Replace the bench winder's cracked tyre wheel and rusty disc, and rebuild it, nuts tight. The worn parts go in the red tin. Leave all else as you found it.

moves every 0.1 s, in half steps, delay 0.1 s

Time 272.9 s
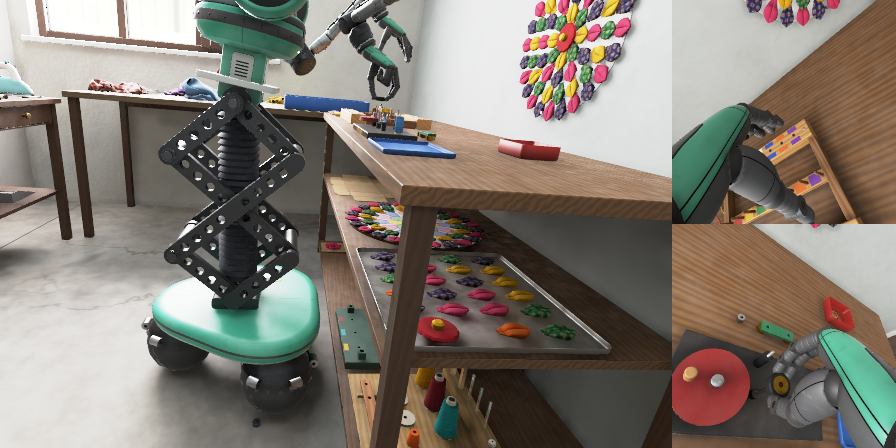C518 R534501566500600500598500479024t514526625i524565625m507566626r490543556l478542551e533437491 L550465647500600500400500491096t515512623i521394624m504394625r487393622l472396602e464473660

Rt501508498i500497499
Rt501507498
R500500500t501509498i499496499m499495498
R502504499t501514497i499494499m499493498r500500499l500500499
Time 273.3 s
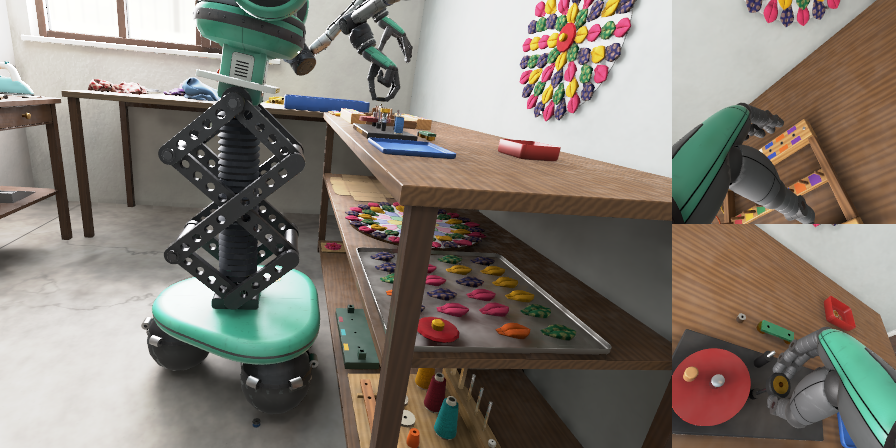C518 R534501566500600500598500479024t515526624i524565625m507566625r490543558l479541553e533437490 L550466647500600500400500491096t515512623i521394624m504394625r487393622l472396602e464473660

R502506499t501516496i499493498m499492497
R501504497t501516496r500501498
R501504497t501514496
R501504497t501513497i499494499m500493498
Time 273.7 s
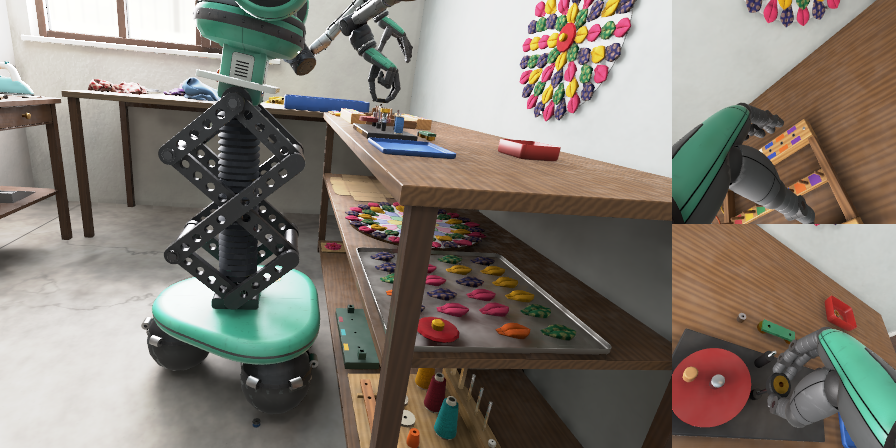C518 R534502566500600500598500479023t515527624i524565625m506566625r490543557l478541552e533437490 L550466647500600500400500491096t515512623i521394624m504394625r487393622l472396602e464473660

R501504497l500501499
R499504498t501512497
R499506498t500511497i499495498
R500506500t500509498m500495499
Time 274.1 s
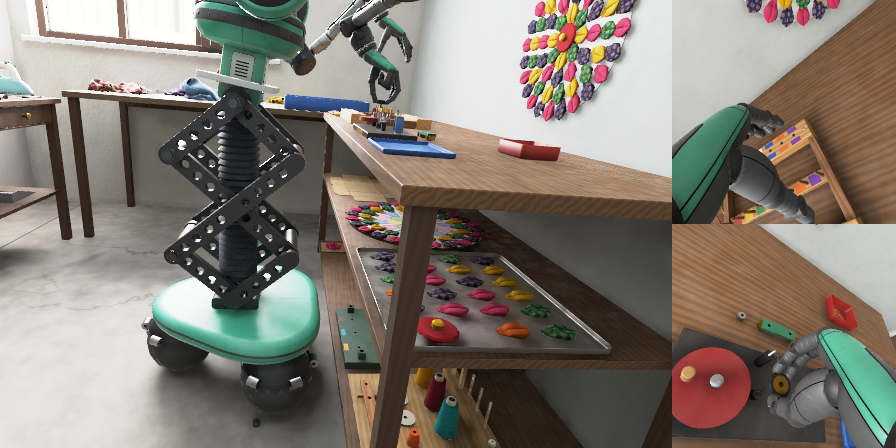C518 R534503565500600500598500479023t515527624i524565626m506566625r490543556l478542551e533438490 L550466647500600500400500491096t515512623i521394624m504394625r487393622l472396602e464473660

R500504500t500508498i499497499m500496499
Rm500495498
Rt501509498
Ri499496499
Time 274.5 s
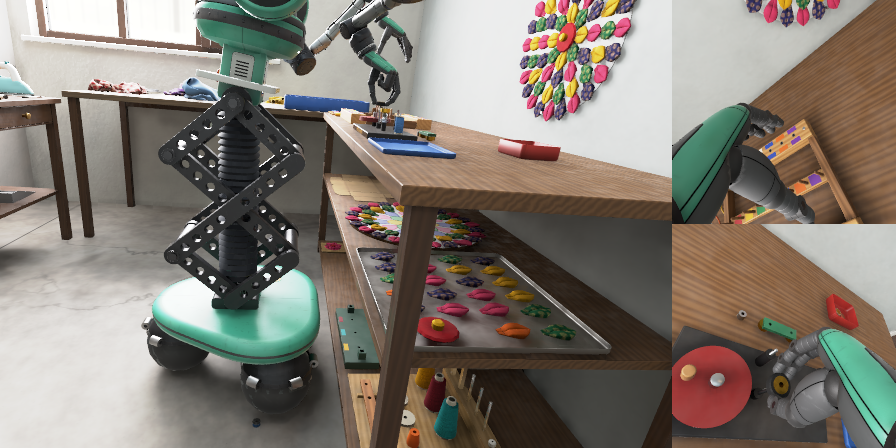C518 R534504565500600500598500479024t515527624i524565625m506566626r490543556l478542551e533438490 L550466647500600500400500491096t515512623i521394624m504394625r487393622l472396602e464473660

Rt501510498
R500504500i499495499m500494498
R500516500t500511498
R500526500
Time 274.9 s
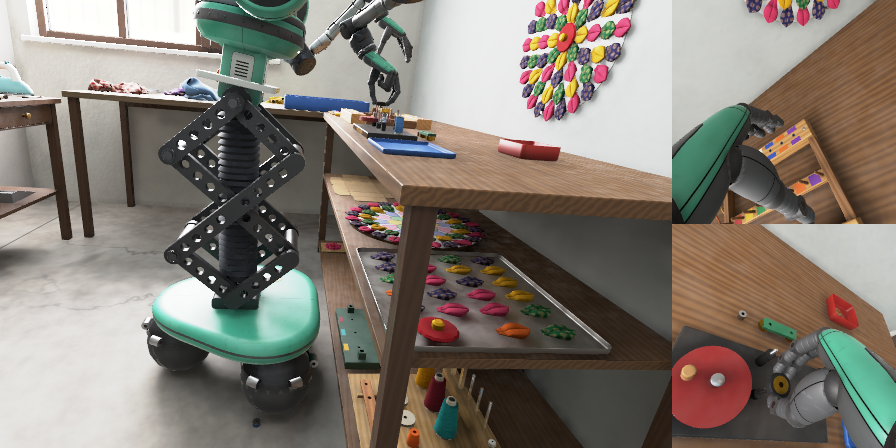C518 R534505565500600500598500479024t515527624i523565625m506566625r490543556l478542551e533438490 L550466647500600500400500491096t515512623i521394624m504394625r487393622l472396602e464473660

R500530500
R499532498t500509498i500496499m500495499
R499532498t500508498i500497499m500496499e499510507
R499530498t500506498m500497499r500499501l501499501e499508507
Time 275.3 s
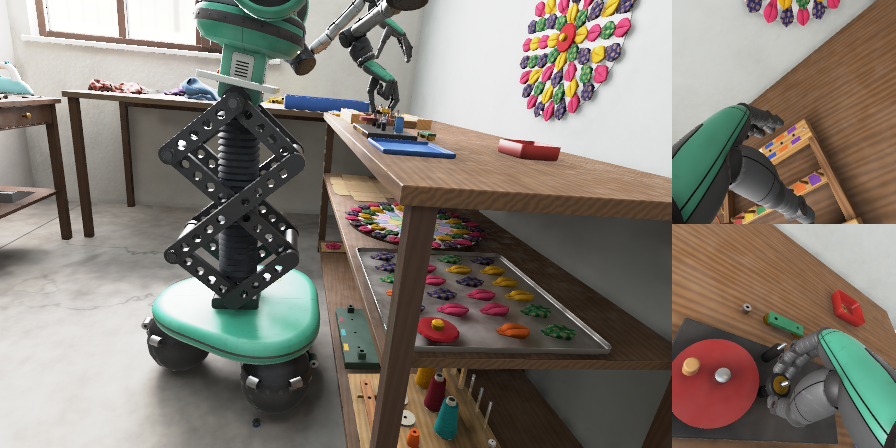C518 R534511565500600500598500479024t515527625i524565625m506566625r490543556l478542551e533442491 L550466647500600500400500491096t515512623i521394624m504394625r487393622l472396602e464473660

R500528500t500505499i499498500r500499502l501499502
R500520500r500499503
Rt500509498i499497499m500495498l500499502
Rt501510498r499500500l501500500
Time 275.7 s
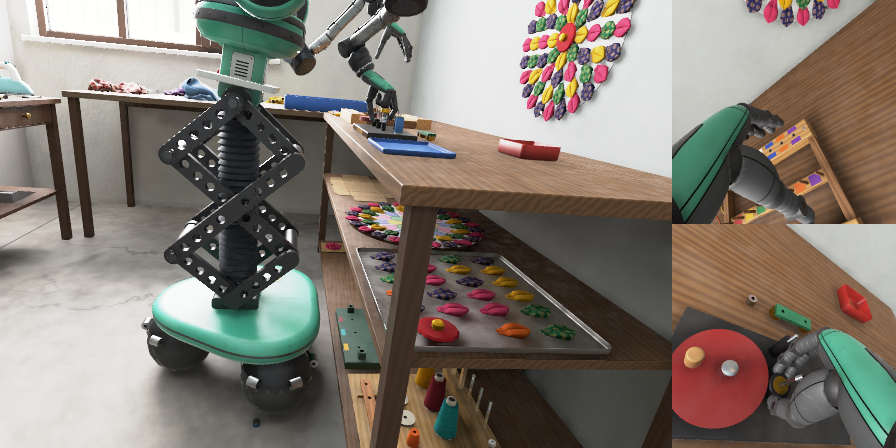C518 R534517565500600500598500479025t514526625i523565626m506566625r490542558l479541552e533444492 L550466647500600500400500491096t515512623i521394624m504394625r487393622l472396602e464473660

Rt501509498m500496499r500500498l500500499
Rt501510498
Rt501511497i500496499m500495498r500501498l500501499
Ri499495499
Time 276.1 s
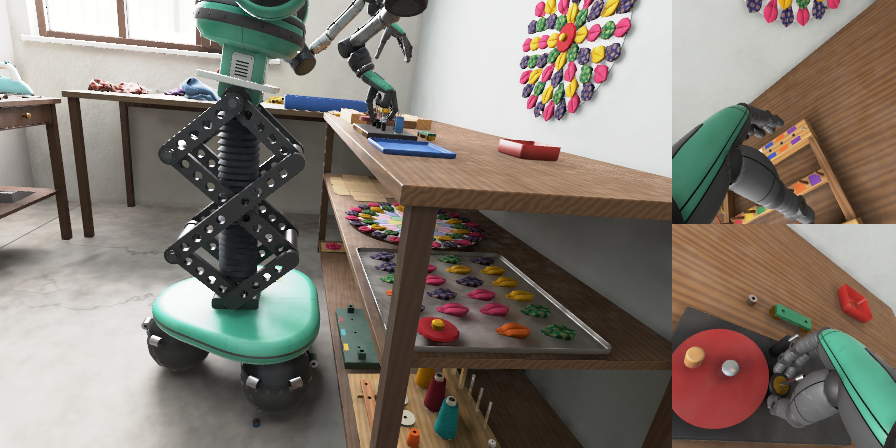C518 R534517565500600500598500479024t515526624i523565625m506566625r490542557l478541552e533444492 L550466647500600500400500491096t515512623i521394624m504394625r487393622l472396602e464473660

R500498500t500506499i500498499m500497499
Rt500499500i499500500m500500501r500499501l500499500
Ri500501500m500501500
Rt500498500i500502500m500502500
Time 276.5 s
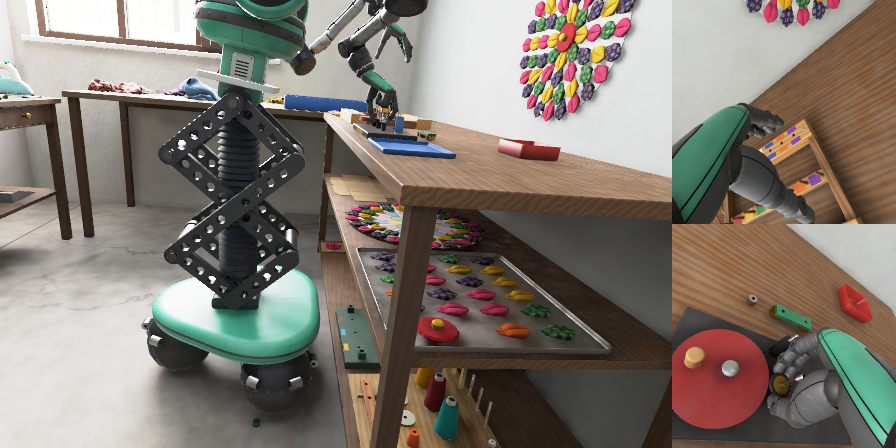C518 R534517565500600500598500479025t515526624i524565625m506567626r490543557l478542551e533444492 L550466647500600500400500491096t515512623i521394624m504394625r487393622l472396602e464473660

Rt500498500i500502500m500502499
Rt500497500i500503500m500503500
Rt500495500i500506500m500505500r500500502l500500503
Rt500497500r500500504l501499503
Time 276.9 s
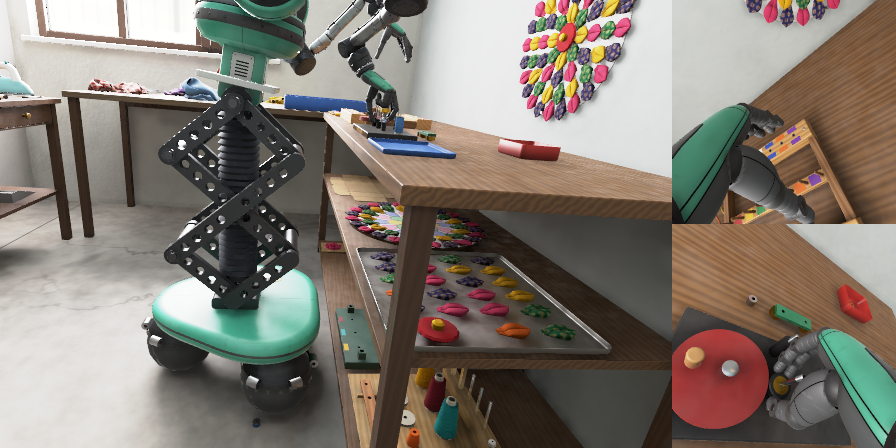C518 R534517565500600500598500479030t515523624i523568625m506569625r490542557l478541552e533444492 L550466647500600500400500491096t515512623i521394624m504394625r487393622l472396602e464473660

Rr500499503l501498504
Rr500497504l501499505
Rr500498504
hold
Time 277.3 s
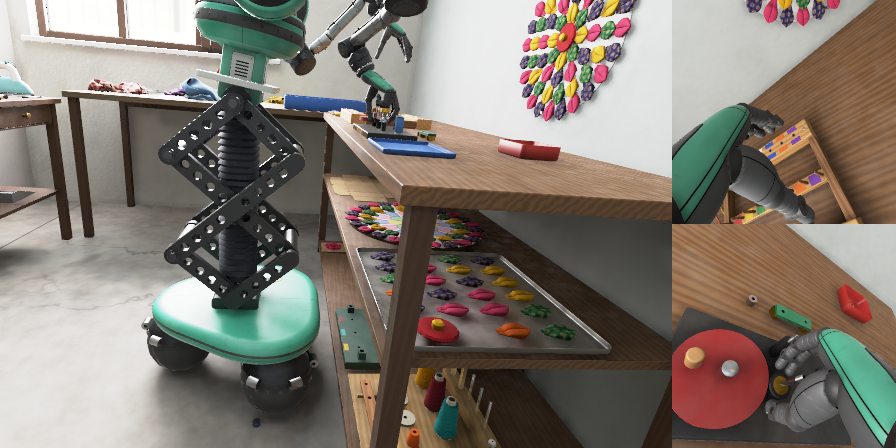C518 R534517565500600500598500479037t515520624i523573625m506573625r490541561l479539556e533444492 L550466647500600500400500491096t515512623i521394624m504394625r487393622l472396602e464473660

Rr500500502l500500502
hold
Rr500501501
R499488498r500501501
R499470498
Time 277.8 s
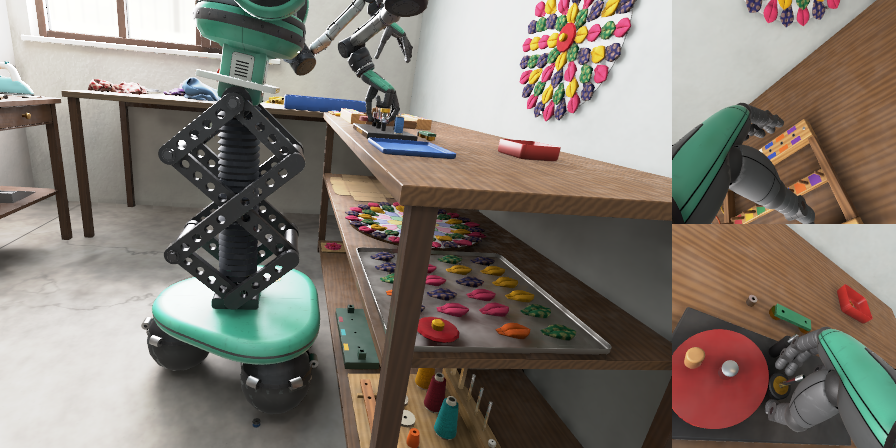C518 R534517565500600500598500479038t515520624i523573625m506573625r490540565l478539560e533444492 L550466647500600500400500491096t515512623i521394624m504394625r487393622l472396602e464473660

R500456500
R500450500
R500448500e499470494
R500446500
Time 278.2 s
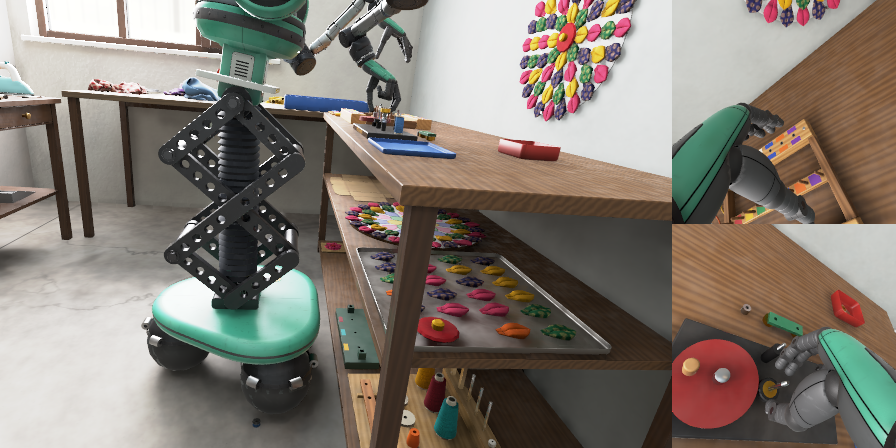C518 R534509565500600500598500479038t515520624i523573625m506573625r490540566l478539560e533440490 L550466647500600500400500491096t515512623i521394624m504394625r487393622l472396602e464473660

R513452505498496501500t500505500i500495500m500495500
R540460517500486500500
R567476530500480500500t500505500i500495500m500495500
R588496538500482500500t500501500i500499500m500499500e500496504
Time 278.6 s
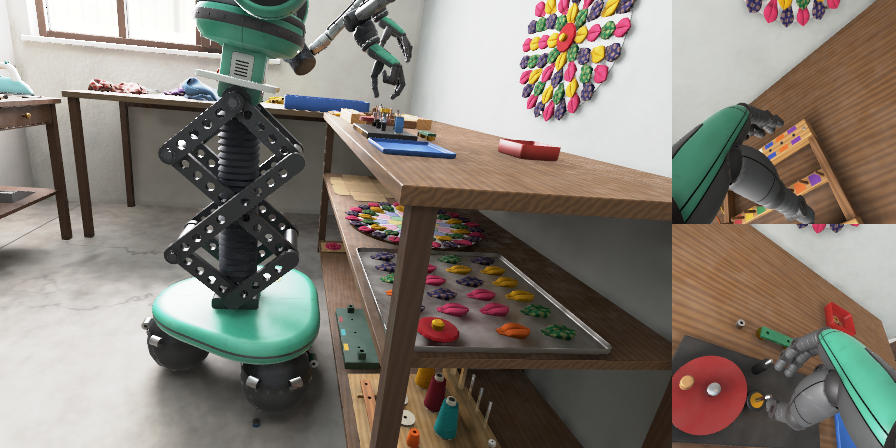C518 R538498567500600500599500484031t515524624i524569625m506570626r490540566l478539560e533435489 L550465647500600500400500491096t515512623i521394624m504394625r487393622l472396602e464473660

R594518542500484500500t501507499i500497500m500496499r500500499l500500499e500508515
R592536541502484499500t500502500i500498500m500498500r500500501l501500500e500520520
R581554537501484497500t501505499i500497499m500497499r499500500e500530524
R570570531501484497500t501512497i499493498m500494498r500500498l500500498e499540527
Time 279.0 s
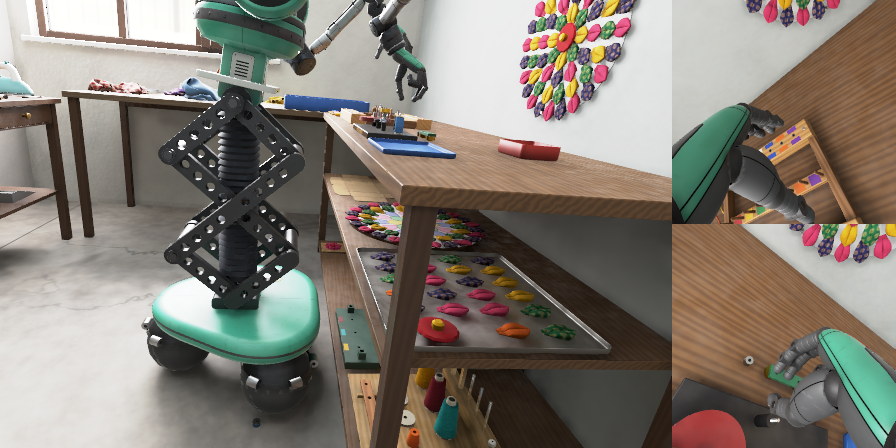C518 R558501576499600500600501497022t515529624i523566625m506566625r490540565l479539559e533436492 L550466647500600500400500491096t515512623i521394624m504394625r487393622l472396602e464473660

R549576522502486499500t500499500i500501500m500501500r500500501l499500500e498542520
R526568510502490499500i500502501m500502501r500500501l500500501
R511548504501494497500l501500501
R501522502l501500500
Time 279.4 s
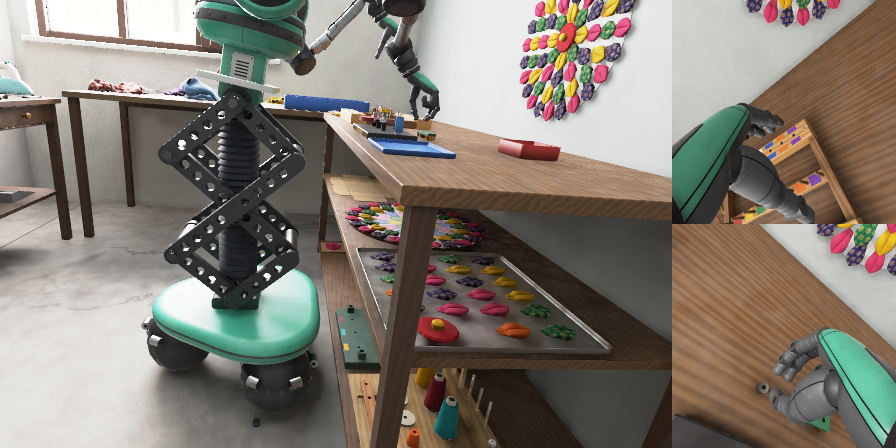C518 R569516580499600499600501507019t515531623i523565625m506565625r490540566l478539559e532444496 L550466647500600500400500491096t515512623i521394624m504394625r487393622l472396602e464473660

R498506501
hold
hold
hold
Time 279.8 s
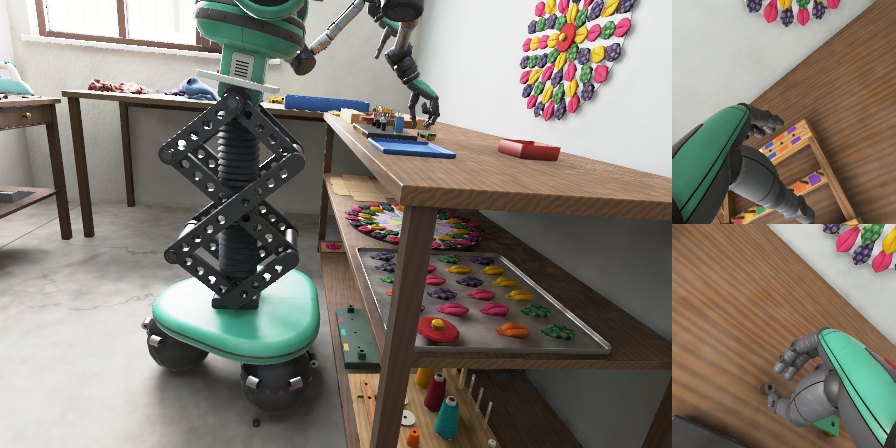C518 R570519581500600500600500508023t515528624i523566625m506566625r490540566l479539560e532446497 L550465647500600500400500491096t515512623i521394624m504394625r487393622l472396602e464473660

R497506499
R497514499
R498520501
R498524501
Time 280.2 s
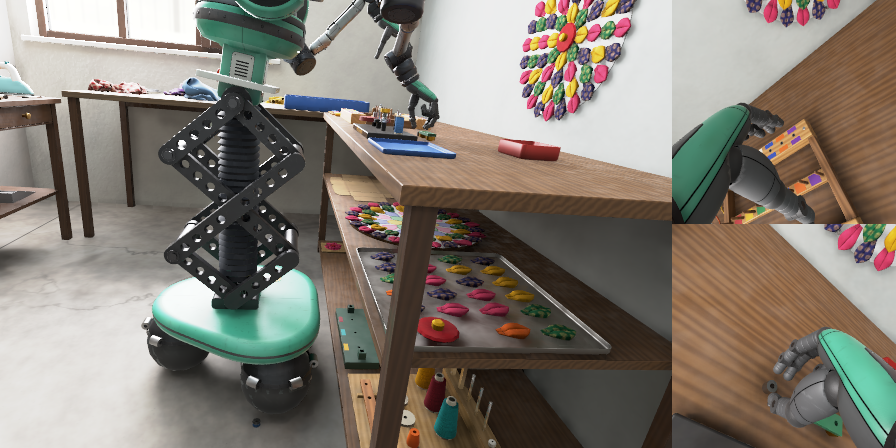C518 R569521581500600500600500508023t515528624i523566625m506566625r490540566l479539560e532447497 L550466647500600500400500491096t515512623i521394624m504394625r487393622l472396602e464473660

R500524500
R500520500
R500512500
hold
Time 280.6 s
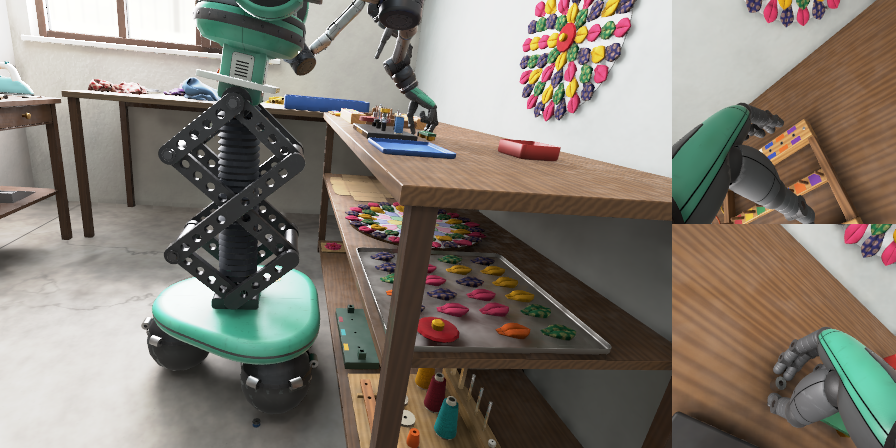C518 R569526581500600500600500508023t515528624i523566625m506566625r490540566l479539560e532450498 L550466647500600500400500491096t515512623i521394624m504394625r487393622l472396602e464473660

hold
Rt500502500i500498500m500497500
Rt500504500i500495500m500495500
Rm500495500
Rt500505500i500495500m500495500
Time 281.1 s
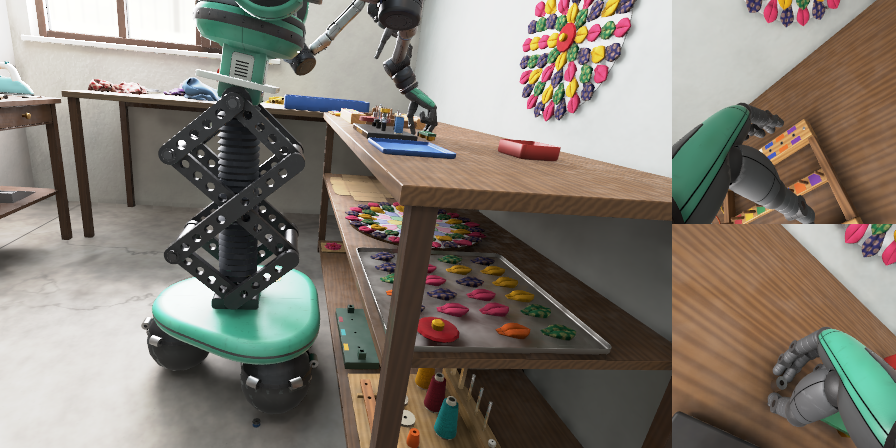C518 R569526581500600500600500508018t515529624i523563625m506562625r490540566l479539560e532450498 L550465647500600500400500491096t515512623i521394624m504394625r487393622l472396602e464473660

Rt500504500i500496500m500496500
Rt500504500
Rt500501500i500499500m500499500
Rt501509498i500496499m500496499r500500499l500500499
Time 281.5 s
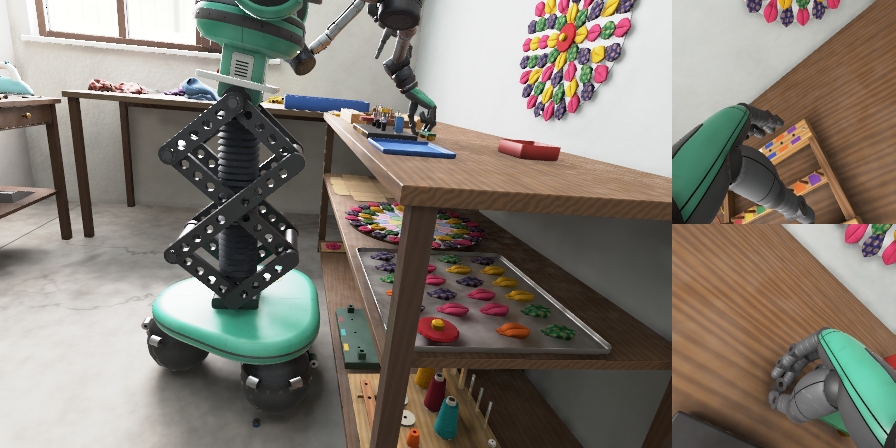C518 R569526581500600500600500508012t515532625i523558626m506558625r490540566l479539560e532450498 L550465647500600500400500491096t515512623i521394624m504394625r487393622l472396602e464473660

Rt501516495i499492498m500493497r500500497l500500497
Rt502521492i498490496m499490495
Rt502517494m499492496r500500497
Rt502515495i498491497r500500497l501501497
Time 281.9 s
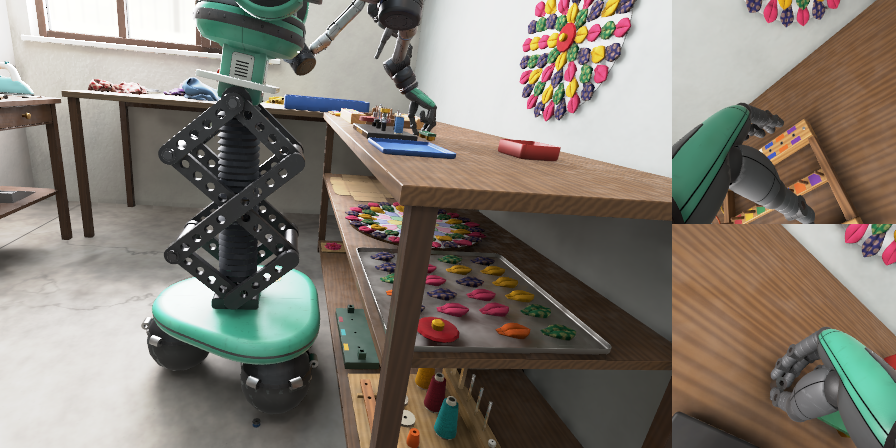C518 R569526581500600500600500508006t515535624i523557625m506556625r490540564l479539557e532450498 L550466647500600500400500491096t515512623i521394624m504394625r487393622l472396602e464473660

Rt501514496
Rr500500497
Rt501513496i499493498m500494498r500501497l500500498
Rt501509497i499495498m500496498r500500498
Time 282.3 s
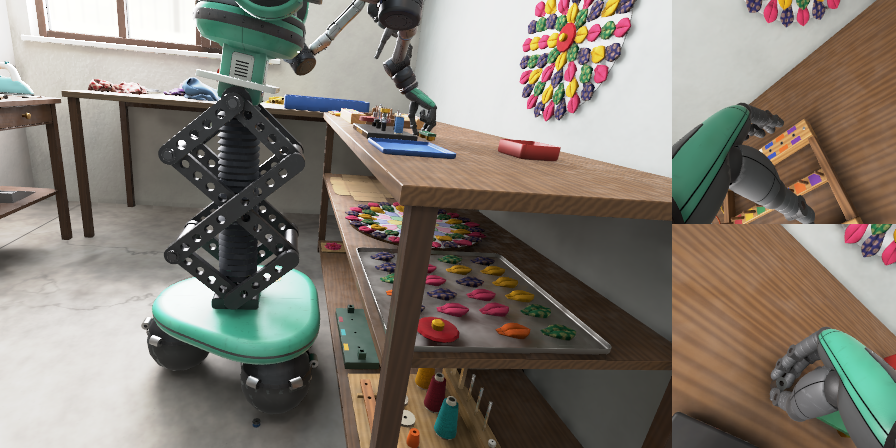C518 R569526581500600500600500508006t515535624i523557625m505556625r490540560l479540554e532450498 L550465647500600500400500491096t515512623i521394624m504394625r487393622l472396602e464473660

Rt500503499i500498499m500499499r500500501l501500500
Rt500499500i500501500m500501500l500500501
Rt500499500i500501500m500501500
Rt500498500i499502500m500502500l500500501
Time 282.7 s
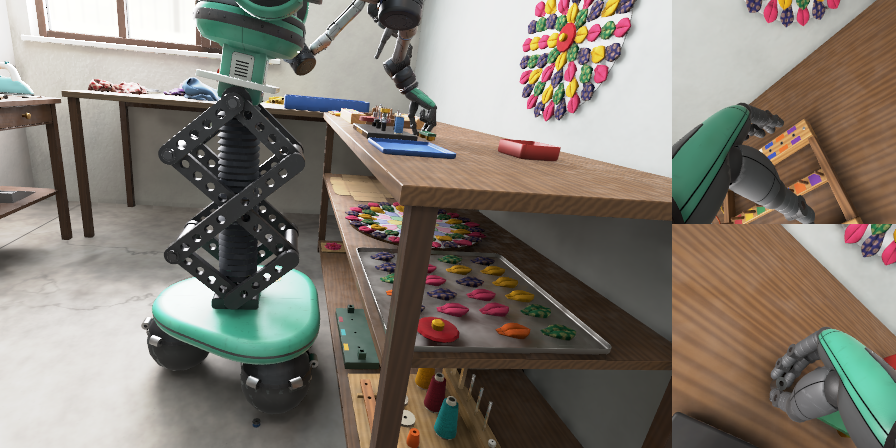C518 R569526581500600500600500508008t515534624i524557625m506557625r490540560l479540554e532450498 L550465647500600500400500491096t515512623i521394624m504394625r487393622l472396602e464473660

Rt500498500i500503500m500502500
Rt500494500i500508500m500507500r500500501l501500501
Rt500492500i500509500m500509500r500500502l500500502
Rt501492500i500509500m500506500l500500503
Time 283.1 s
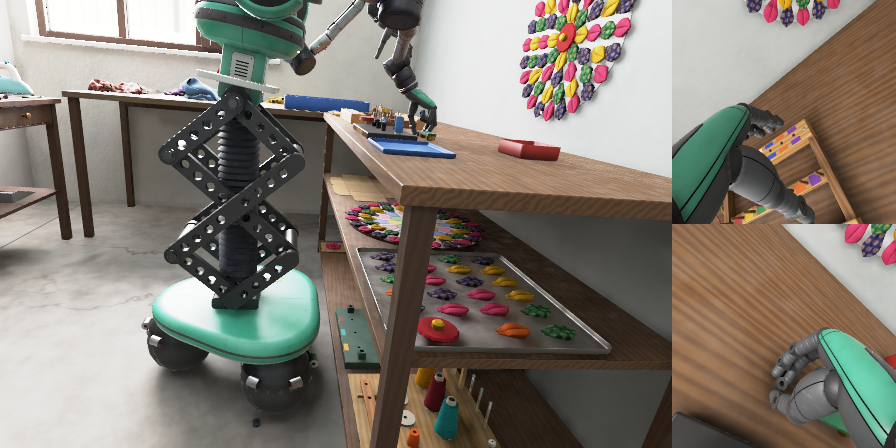C518 R569526581500600500600500508016t515531624i523562625m506562625r490540561l479540555e532450498 L550466647500600500400500491096t515512623i521394624m504394625r487393622l472396602e464473660

Rt501493500i500506500m501502500r500500502
R500498500r500500502
R500488500t500502500i500501500r500500503l500499502
R500474500t500512498i500495499m500497499r500500501l500499500
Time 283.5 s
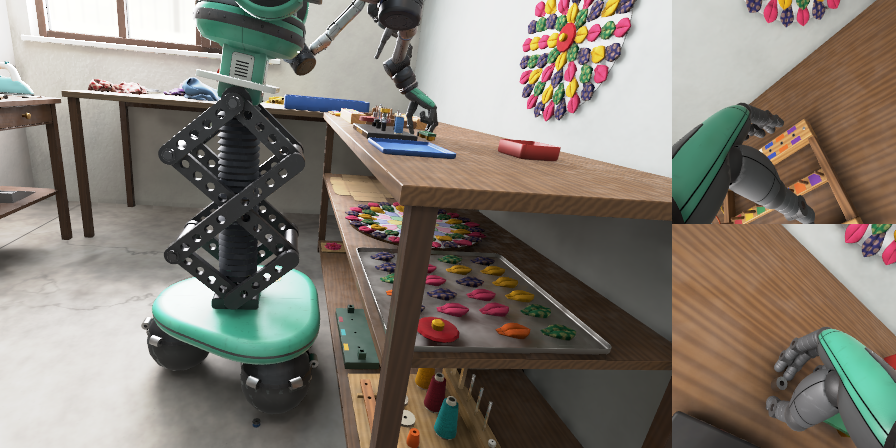C518 R569526581500600500600500508029t515524624i523569625m506566625r490540564l478540558e532450498 L550466647500600500400500491096t515512623i521394624m504394625r487393622l472396602e464473660

R500466500t501520496i499491498m499493498r500501498l500500498e502476495
R500464500t500499501i500500501m500501501r500500501l501500501
R500478500t500496502i500502501m500501501
Rt499490502i501503501m500505501l500500502
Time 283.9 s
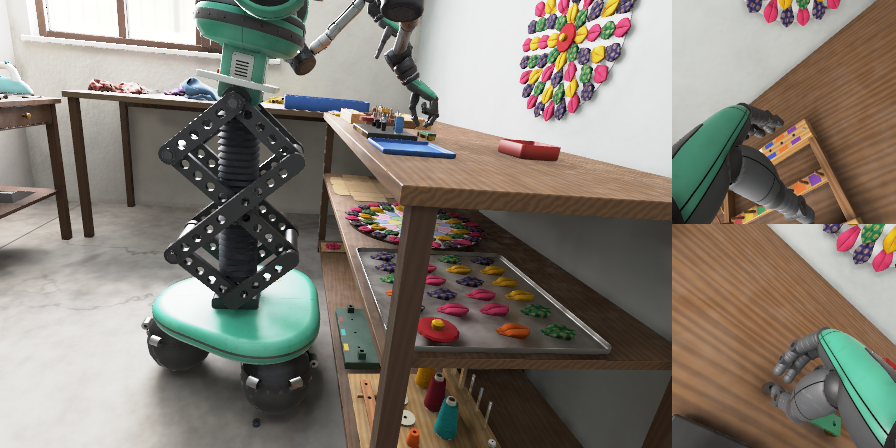C518 R569519581500600500600500508015t516534623i523565625m506563625r490540564l479539558e532446497 L550465647500600500400500491096t515512623i521394624m504394625r487393622l472396602e464473660

Rl500500501
Rt500498500
R500500500
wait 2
R500506500
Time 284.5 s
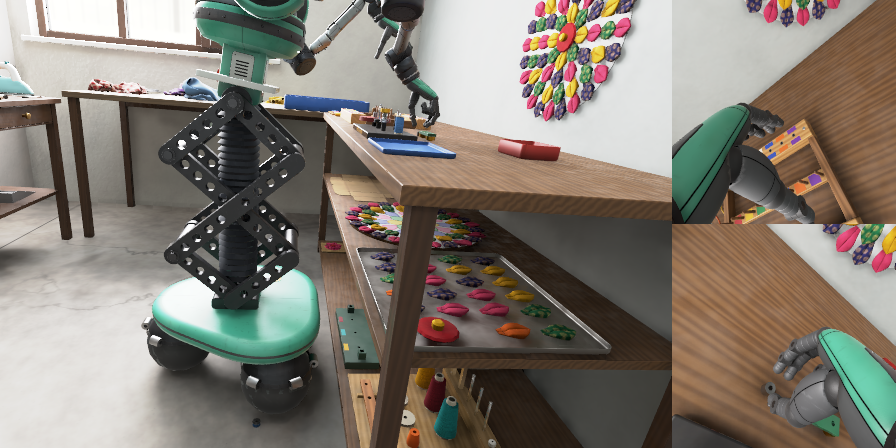C518 R569519581500600500600500508023t515528624i524566625m506566625r490540566l479539560e532446497 L550466647500600500400500491096t515512623i521394624m504394625r487393622l472396602e464473660

R499514498
R497520499
R499524498
R499524498
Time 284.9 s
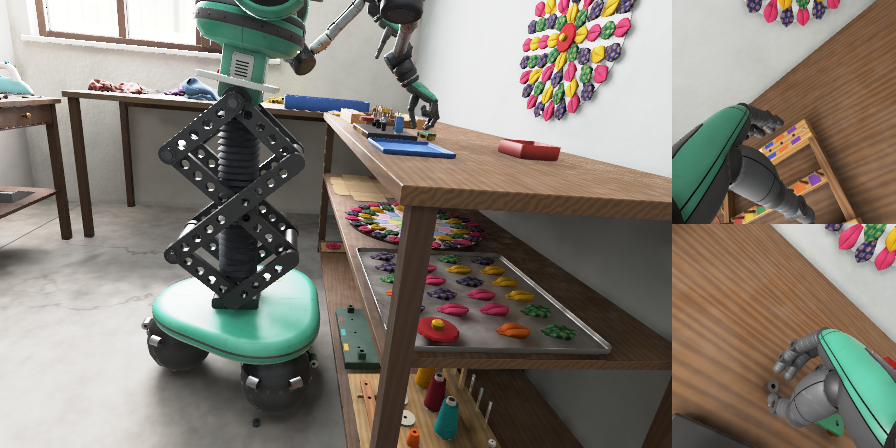C518 R569522581500600500600500508023t515528624i524566625m506566625r490540566l479539560e532447497 L550466647500600500400500491096t515512623i521394624m504394625r487393622l472396602e464473660

R500520500
R500512500
hold
hold
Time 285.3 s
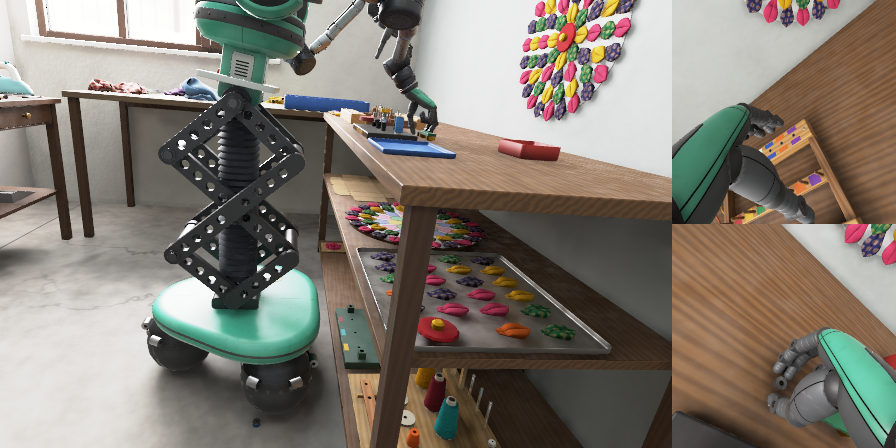C518 R569526581500600500600500508023t515528624i524566625m506566625r490540566l479539560e532450498 L550466647500600500400500491096t515512623i521394624m504394625r487393622l472396602e464473660

Rt500504500i500496500m500496500
hold
Rt500504500i500496500m500496500
Rt500504500i500496500m500496500
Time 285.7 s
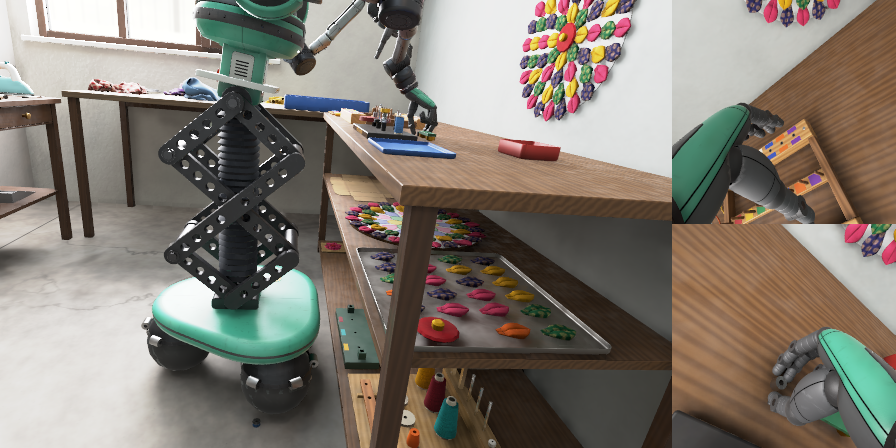C518 R569526581500600500600500508018t515530624i524563625m506563625r490540566l479539560e532450497 L550465647500600500400500491096t515512623i521394624m504394625r487393622l472396602e464473660

Rt500504500i500496500m500496500
Rt500504500i500496500m500496500
Rt500502500i500499500m501500500
Rt500509498i499496499m500497499r500500499l500500499
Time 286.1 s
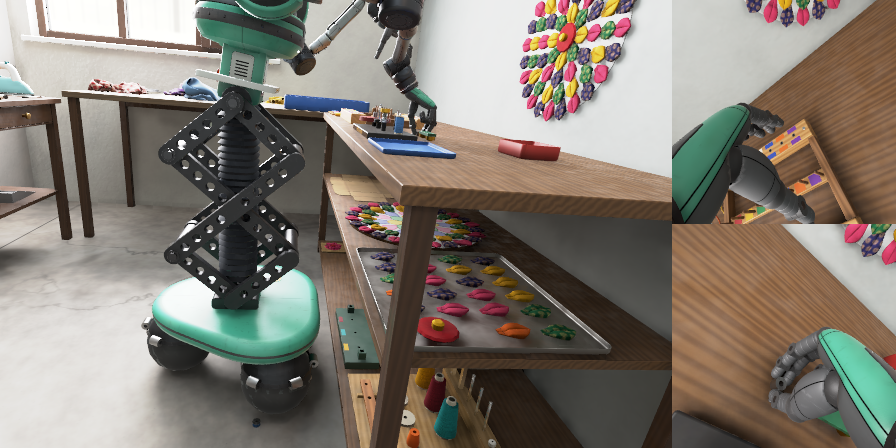C518 R569526581500600500600500508011t515533625i524559625m506558625r490540566l479539560e532450497 L550465647500600500400500491096t515512623i521394624m504394625r487393622l472396602e464473660

Rt501516494i498493497m500494497r500500497l500500497
Rt502520492i498490496m499491496l501500497
Rt502517493r500500497
Rt502516494r500500497l501501497
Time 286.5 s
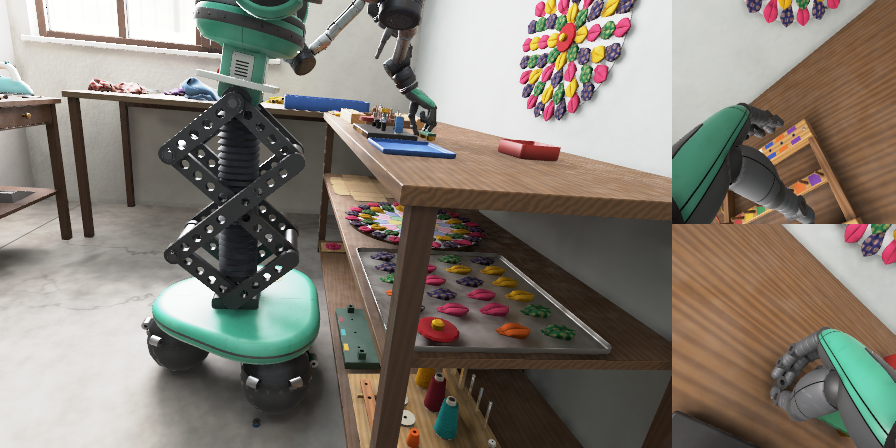C518 R569526580500600500600500508006t515537623i523558625m506558624r490540563l479539557e532450497 L550466647500600500400500491096t515512623i521394624m504394625r487393622l472396602e464473660

Ri498490497
Rr500500497
Rr500500497l500500498
R498492501
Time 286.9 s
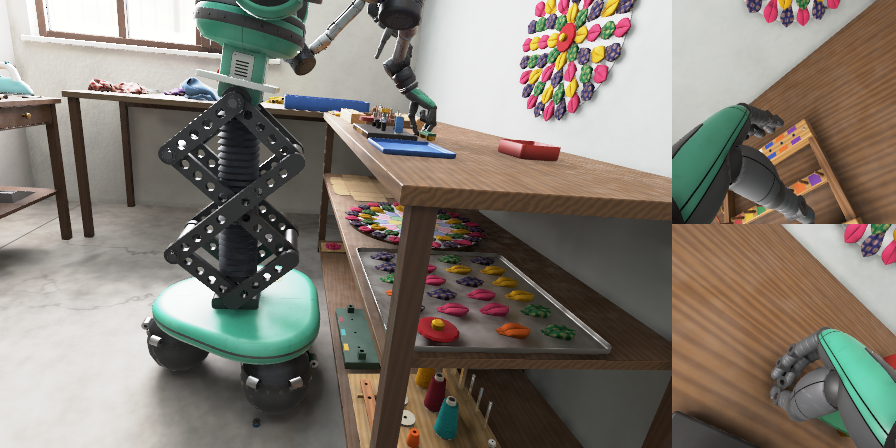C518 R569526580500600500600500508006t515537623i523558625m506557624r491540560l479540554e532450497 L550465647500600500400500491096t515512623i521394624m504394625r487393622l472396602e464473660

R498478501r499501497l500500498
R500468500
R500466500e503478497
R497458499500502500500t501516494r500501499l500501499e502472495
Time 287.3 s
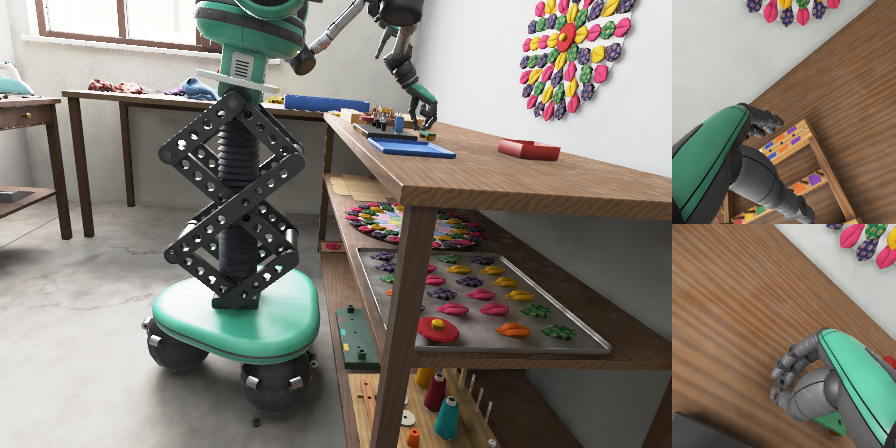C518 R569521581500600500600500508006t515537623i523558625m506557624r490541557l479540552e532448497 L550466647500600500400500491096t515512623i521394624m504394625r487393622l472396602e464473660

R492446497500506500500e501470493
R476432491500510500500e503464486
R450422480501512502500i498490496r500502499l500501499e503458477
R428426470498514501500e501458473
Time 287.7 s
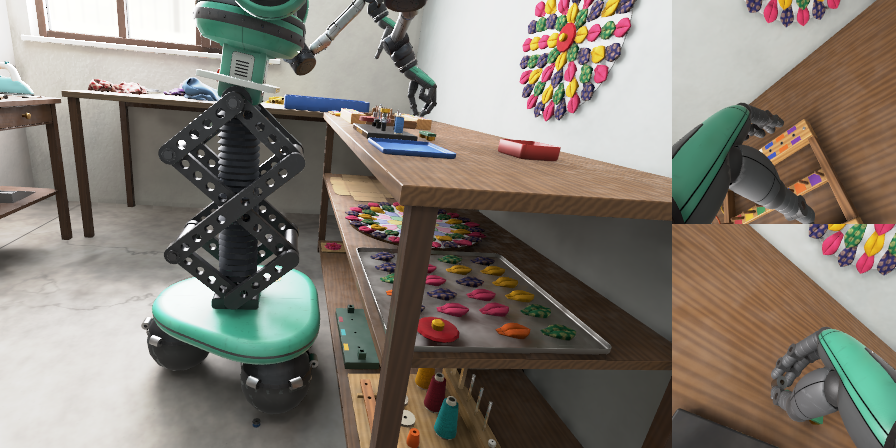C518 R565509579500600500600500503006t515537623i523558625m506557624r490541556l478541551e533441495 L550466647500600500400500491096t515512623i521394624m504394625r487393622l472396602e464473660

R412438464498516501500e499466478
R403460461498516501500e500478480
R399476459498518501500e500488489
R410496463499518503500
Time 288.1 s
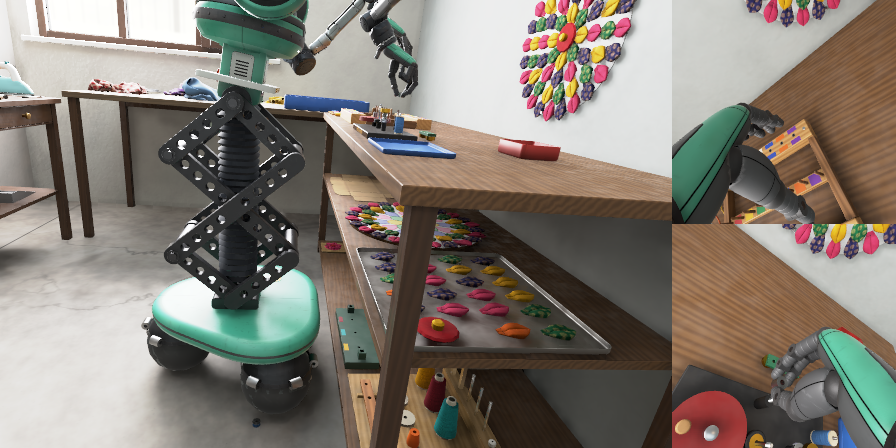C518 R546497571501600500600499491006t515536623i523557625m505557624r490543556l478542551e533434490 L550466647500600500400500491096t515512623i521394624m504394625r487393622l472396602e464473660

R432516473499518503500
R459526485498514501500
R482524495
R495516498
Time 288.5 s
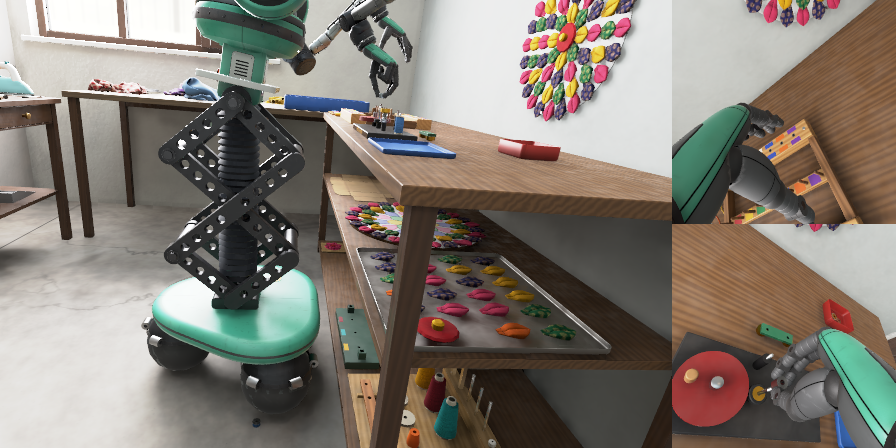C518 R534500566501600500598499480006t515536623i523557625m505557624r490543556l478542551e533436491 L550466647500600500400500491096t515512623i521394624m504394625r487393622l472396602e464473660

hold
R500502500501500502500
R500500500
hold
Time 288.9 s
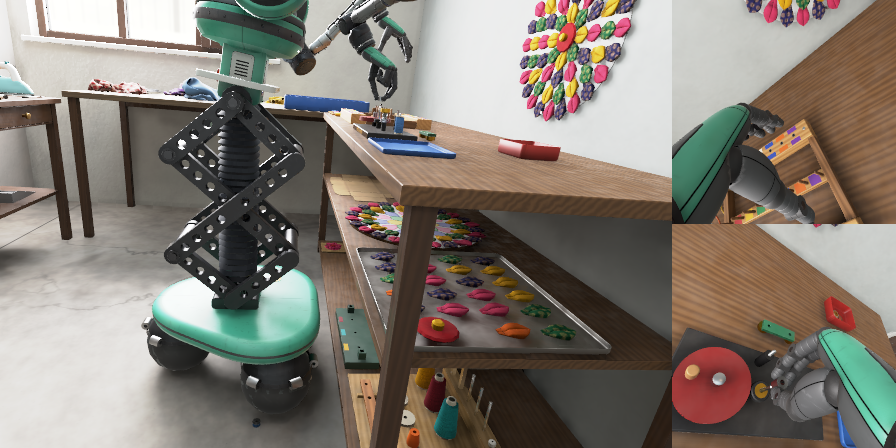C518 R533501566500600500598500480006t515536623i523557625m505557624r490543556l478542551e533437491 L550465647500600500400500491096t515512623i521394624m504394625r487393622l472396602e464473660

R500500500
R500502500
R499504498
R501504497e500494500
R501504497
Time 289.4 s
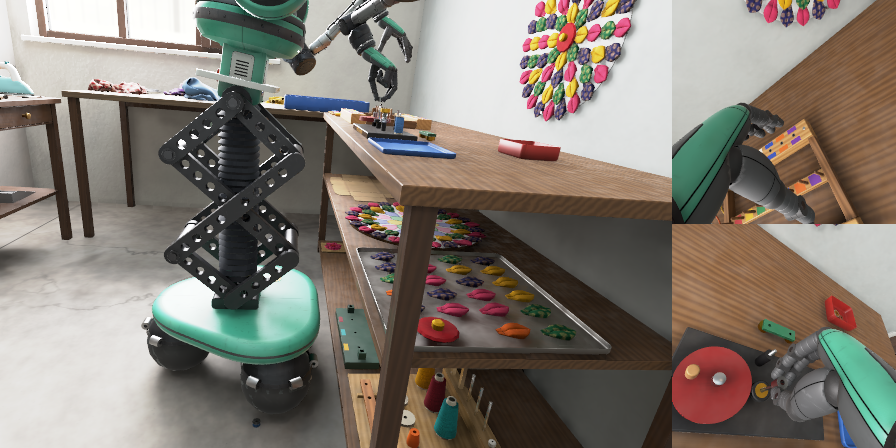C518 R533502566500600500598500480006t515536623i523557625m505557624r490543556l478542551e533438491 L550466647500600500400500491096t515512623i521394624m504394625r487393622l472396602e464473660

R501504497
R501504497
R501506497
R500506500
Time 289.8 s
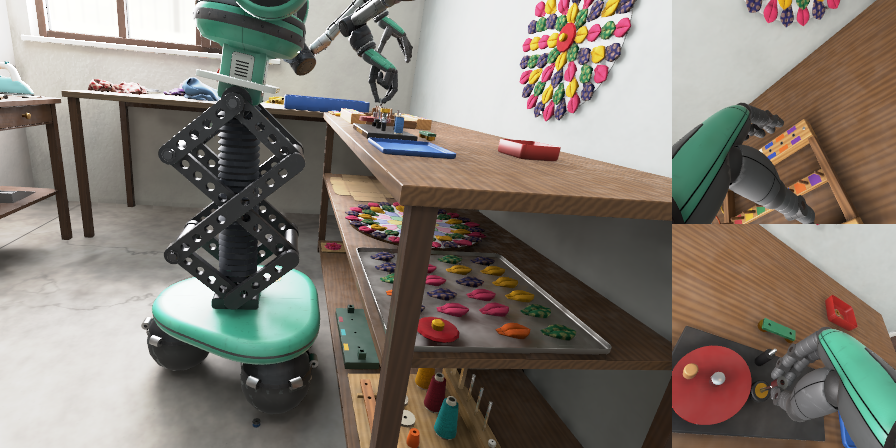C518 R534503566500600500598500480006t515536623i523557625m505557624r490543556l478542551e533437490 L550466647500600500400500491096t515512623i521394624m504394625r487393622l472396602e464473660

R500506500
hold
hold
Rt502515495i498489496
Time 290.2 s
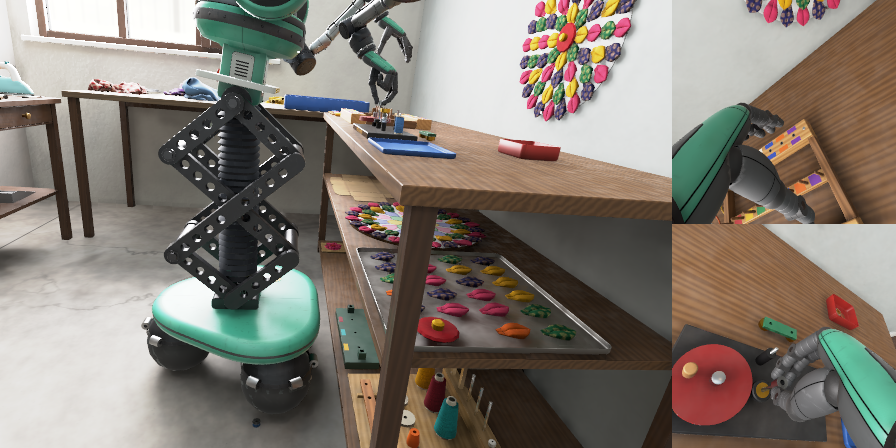C518 R534504565500600500598500480006t515536623i523557625m505557624r490543556l478542551e533438490 L550466647500600500400500491096t515512623i521394624m504394625r487393622l472396602e464473660

hold
hold
R498512501
R498524501
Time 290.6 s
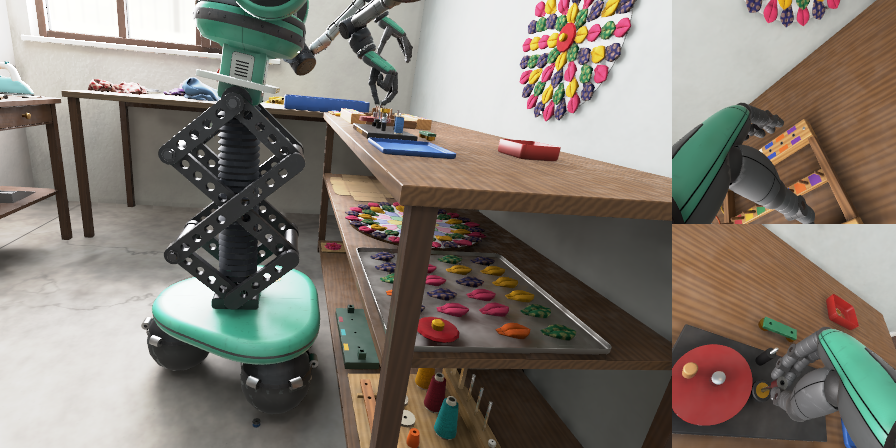C518 R534504565500600500598500480006t515536624i523557625m505557624r490543556l478542551e533438490 L550466647500600500400500491096t515512623i521394624m504394625r487393622l472396602e464473660

R500532500t502514495i499491496
R500536500m500493497
R500532500t501513496m500494497
R500524500
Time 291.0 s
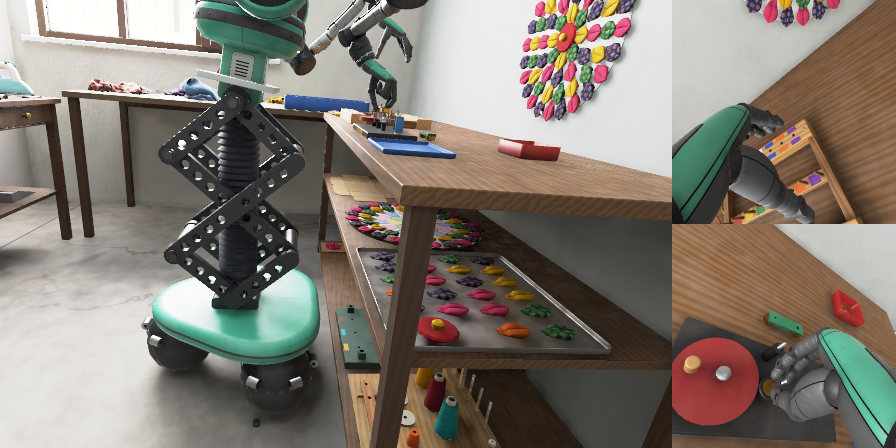C518 R534511565499600500598501480006t515536624i524556625m505557624r490543556l478542551e533441491 L550466647500600500400500491096t515512623i521394624m504394625r487393622l472396602e464473660

R500514500t502514495m500493497
R500504500
hold
hold
